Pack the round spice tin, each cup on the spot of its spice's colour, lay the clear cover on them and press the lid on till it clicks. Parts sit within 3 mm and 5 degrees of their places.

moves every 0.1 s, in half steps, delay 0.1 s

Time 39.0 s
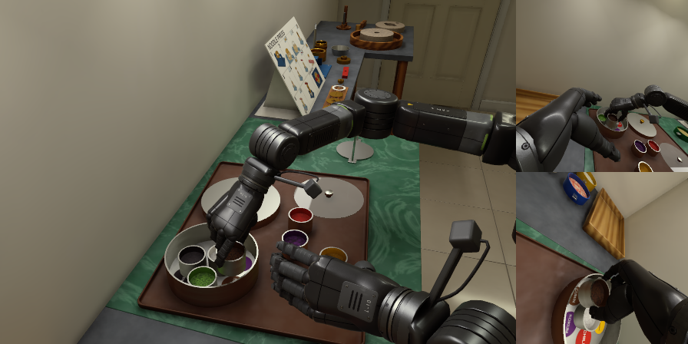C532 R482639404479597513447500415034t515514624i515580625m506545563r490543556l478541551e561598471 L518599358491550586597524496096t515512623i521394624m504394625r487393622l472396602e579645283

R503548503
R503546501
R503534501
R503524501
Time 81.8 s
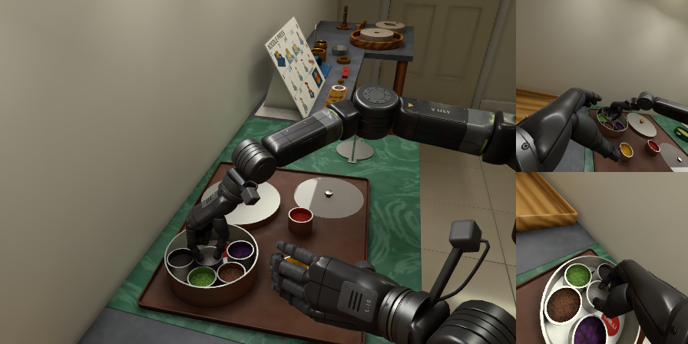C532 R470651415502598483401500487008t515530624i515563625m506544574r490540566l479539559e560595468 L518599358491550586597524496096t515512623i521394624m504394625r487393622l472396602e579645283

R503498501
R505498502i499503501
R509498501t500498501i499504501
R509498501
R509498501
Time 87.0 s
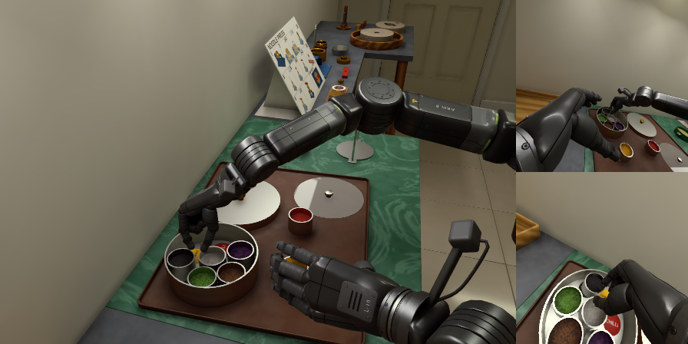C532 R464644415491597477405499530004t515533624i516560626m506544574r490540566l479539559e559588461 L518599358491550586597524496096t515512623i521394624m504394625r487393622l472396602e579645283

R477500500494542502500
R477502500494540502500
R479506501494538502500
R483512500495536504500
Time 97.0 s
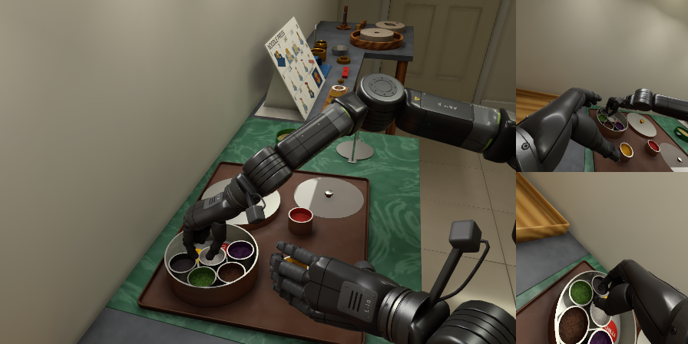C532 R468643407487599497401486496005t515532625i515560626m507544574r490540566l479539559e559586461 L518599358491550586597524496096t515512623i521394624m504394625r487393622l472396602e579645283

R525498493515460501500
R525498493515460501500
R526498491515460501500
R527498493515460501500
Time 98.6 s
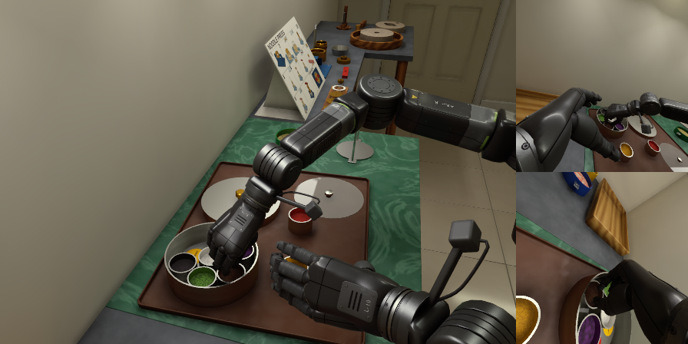C532 R482647403478596516443500418005t515532625i515560626m507544574r490540566l479539559e561589469 L518599358491550586597524496096t515512623i521394624m504394625r487393622l472396602e579645283

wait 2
R502506499
R502512499498500501500
R502516499
R503514501
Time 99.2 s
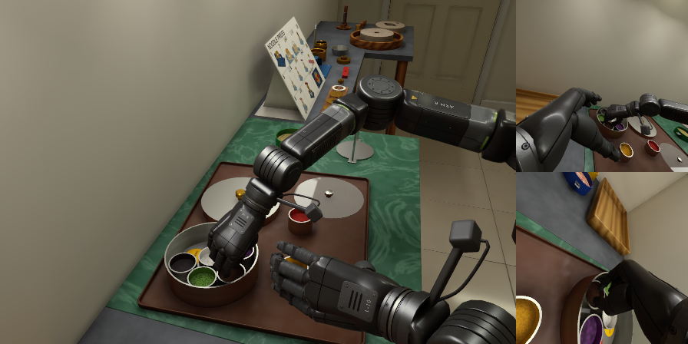C532 R482649403477596516443500418005t515532625i515560626m507544574r490540566l479539559e561590469 L518599358491550586597524496096t515512623i521394624m504394625r487393622l472396602e579645283

hold
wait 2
Rt501499500i500502500
Rt501496500i500504500
hold
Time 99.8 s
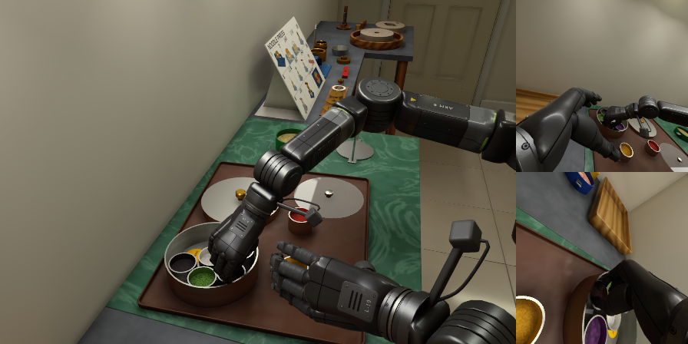C532 R482651403477596515443500418005t515532625i515561626m507544574r490540566l479539559e561591469 L518599358491550586597524496096t515512623i521394624m504394625r487393622l472396602e579645283

hold
Ri499503500
hold
Rt499498500i499503500
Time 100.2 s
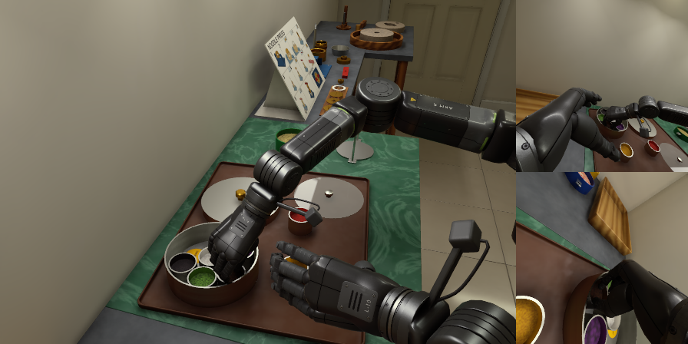C532 R482651403477596515443500418008t515530624i516563625m507544574r490540566l479539559e561591469 L518599358491550586597524496096t515512623i521394624m504394625r487393622l472396602e579645283

Ri499503500
hold
R503498503t500497500i499504501
R505498507
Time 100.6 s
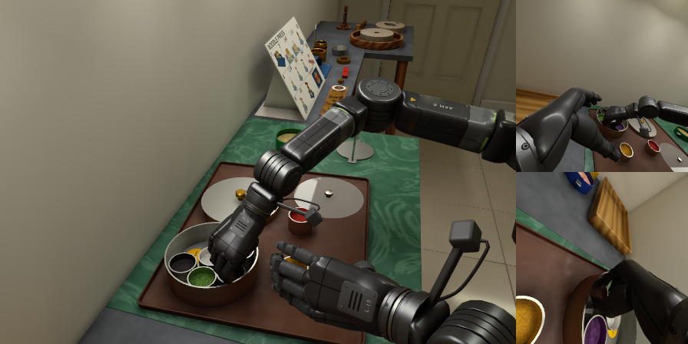C532 R482651403477596515443500418009t515530624i515563625m507544574r490540566l479539559e561591469 L518599358491550586597524496096t515512623i521394624m504394625r487393622l472396602e579645283

R505498509
R505500509t500496501
R505500507
Rt500495501
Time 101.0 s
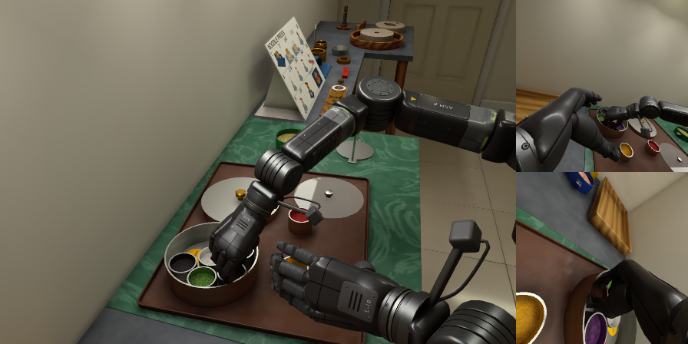C532 R483651404477596515443500418009t515531624i515565625m507544574r490540566l479539559e562591470 L518599358491550586597524496096t515512623i521394624m504394625r487393622l472396602e579645283

hold
Rt500494501
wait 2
Rt500502501i500496500
Rt500503501i500495500
Rt500504500
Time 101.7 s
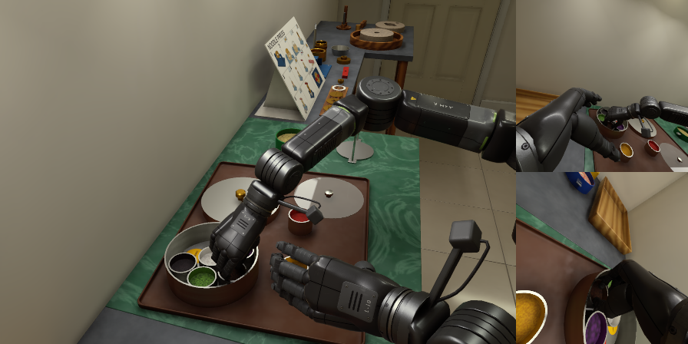C532 R483651404477596515443500418009t515530624i515564626m507544574r490540566l479539559e562591471 L518599358491550586597524496096t515512623i521394624m504394625r487393622l472396602e579645283

Rt501509497i502491497
Rt502524491i504477491m500500497r500501498l500500498
Rt500499501i500501501m500500501r500501500l500500501
Rt500503499i500498499m499500500r500500499l500500499
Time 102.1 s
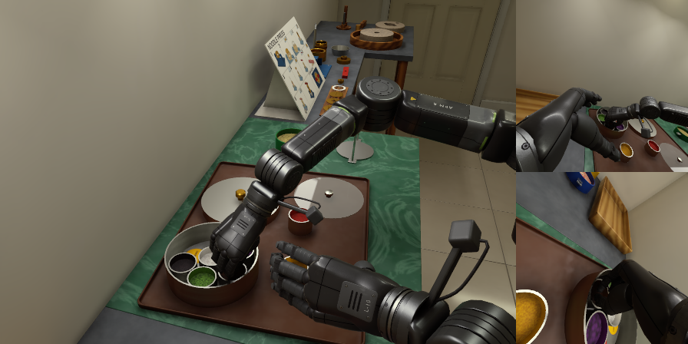C532 R483651404477596515443500418000t516541622i517552623m507544573r490540565l479539559e562591471 L518599358491550586597524496096t515512623i521394624m504394625r487393622l472396602e579645283

Rt500494502i499507502m499500502r500500501l500500501
Rm500500501
hold
hold
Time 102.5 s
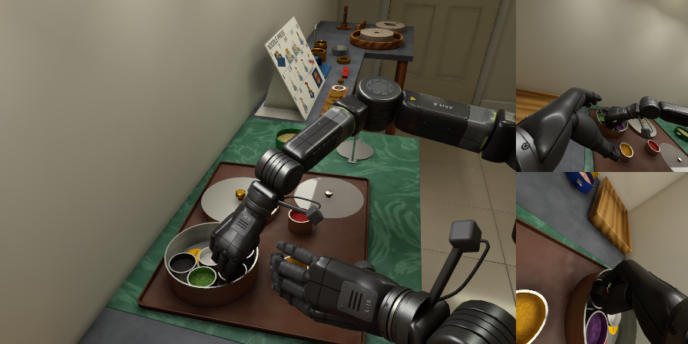C532 R483651404477596515443500418000t515536624i516558625m506544574r490540566l478539559e562591471 L518599358491550586597524496096t515512623i521394624m504394625r487393622l472396602e579645283

R503472501t500494500i499506500
R506446500501502502500t500488500i499511500e504470499
R530434502501510502500t500484500i499516500e515448512
R563448505503520501500t500482500i500517500e526440527
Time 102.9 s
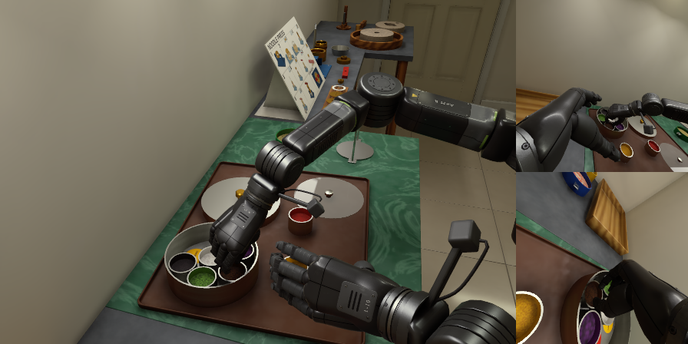C532 R483645404477596516443499418013t515527624i515566625m506544575r490540566l478539559e562589471 L518599358491550586597524496096t515512623i521394624m504394625r487393622l472396602e579645283

R595470511502528499500t500482500i500517500e535442539 Le502500499
R608490513503530501500t500487500i500513500e537448540
R608514513502528499500i500507500
R594526509500524500500t500497500
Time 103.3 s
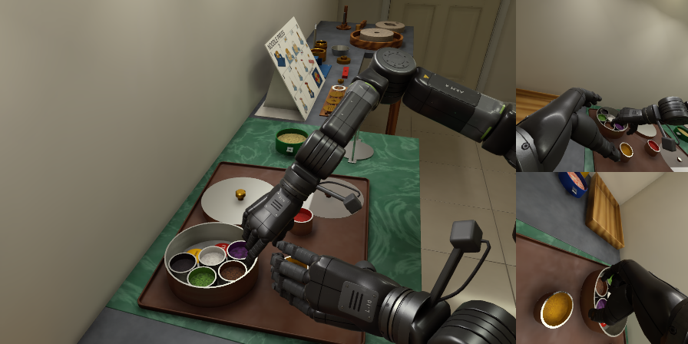C532 R501640406479595521429500429042t515508624i515586626m506544575r490540566l478539559e568578477 L518599358491550586597524496096t515512623i521394624m504394625r487393622l472396602e579645282

R570530507500518500500
R549526506
R527516503
hold
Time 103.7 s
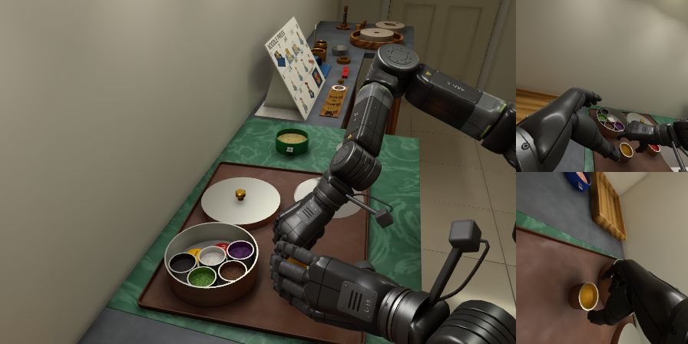C532 R513646408481595523422500437045t515506624i515587625m506544575r490540566l478539559e571577482 L518599358491550586597524496096t515512623i521394624m504394625r487393622l472396602e579645282

hold
hold
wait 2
R503512501
R503526501
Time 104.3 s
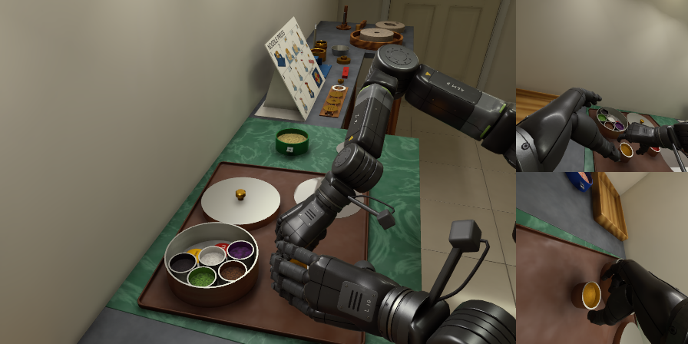C532 R514646407481595523423500437045t515506624i515587625m506544575r490540566l478539559e571577482 L518599358491550586597524496096t515512623i521394624m504394625r487393622l472396602e579645282

R503536503499500498500e491518499
R503528501e495512498
R503518501e498504501
hold
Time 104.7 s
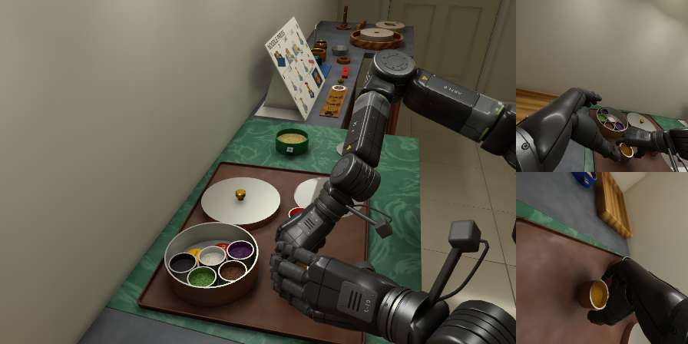C532 R514652408482596523423501437045t515506624i515587625m506544575r490540566l478539559e570580482 L518599358491550586597524496096t515512623i521394624m504394625r487393622l472396602e579645282

hold
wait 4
R500498500
hold
R500498500
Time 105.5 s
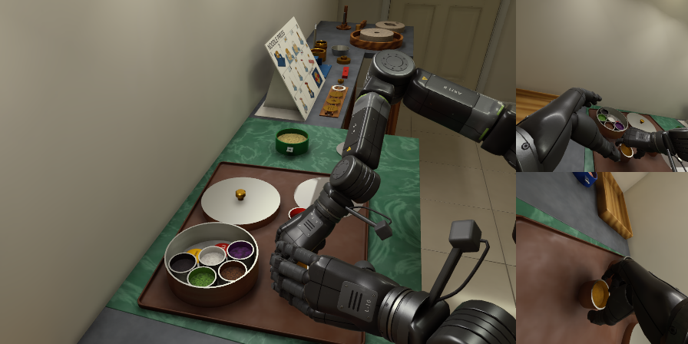C532 R514653408482596523423500437045t515506624i515587625m506544575r490540566l478539559e570580482 L518599358491550586597524496096t515512623i521394624m504394625r487393622l472396602e579645282

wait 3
Rt500505500i500495500
R502500499t500510500
Rt500504500
Rt500503500i500495500
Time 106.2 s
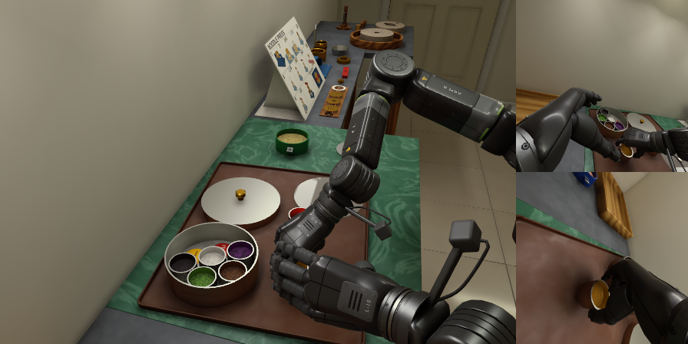C532 R514653408482596523423500437039t515510625i515584625m506544575r490540566l478539559e570580481 L518599358491550586597524496096t515512623i521394624m504394625r487393622l472396602e579645282

Rt501506500i501492500m500500499
Rt502524496i502475496m500500497r500500498l500500498
Rt503541488i504461488r500500497l501500497
R503496501t504546485i505457485m500500497
R503480501t504544486m500500497r500500497l501501497
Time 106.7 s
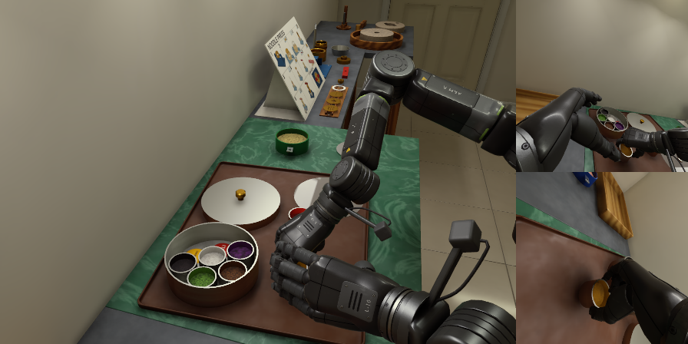C532 R514653407482596523423501437033t515514624i514580625m506544572r490540564l479539558e570580481 L518599358491550586597524496096t515512623i521394624m504394625r487393622l472396602e579645282

R503460501t503537489i506463489m500500497r500500497
R501432502t502529494i502470493m500500497l500500498
R495416504500502500500t502520496i500478496m500500497r500500497l500500498
R466418512498504501500t502515498i500483498m500500497l500500498
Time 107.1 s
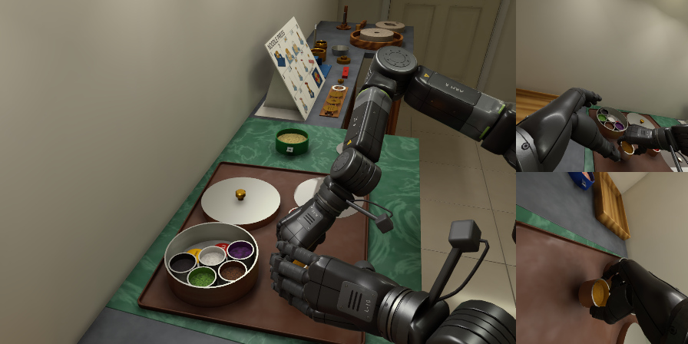C532 R514647408482596523423501437033t514514624i517580626m506544568r490540561l479540555e571577482 L518599358491550586597524496096t515512623i521394624m504394625r487393622l472396602e579645282

R434436523500506500500t502512499i500487499m500500497r500501497l500501498e503478490
R407464531500508500500t501509499i500491499m500500497l500501498e488496479
R394484535500508500500t501512499i500489499m500501498e477512472
R390498537500508500500t501518497i501483497r499502499l500501500e473526471
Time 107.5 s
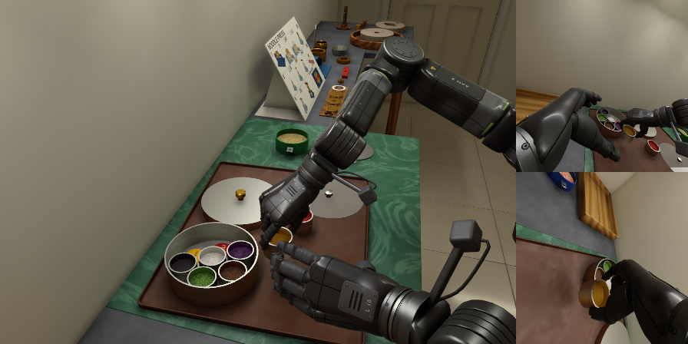C532 R503634411483596523420500440035t515513625i515580626m506544565r491541557l479541552e572573480 L518599358491550586597524496096t515512623i521394624m504394625r487393622l472396602e579645282

R390498537501508502500t502527495i503474495e471528466
R392500536499508503500t502531493i503470493l500501500e468528456
R392500536499508503500t502530494i503472494
R397504534501508502500t502528494i503473494m500500499
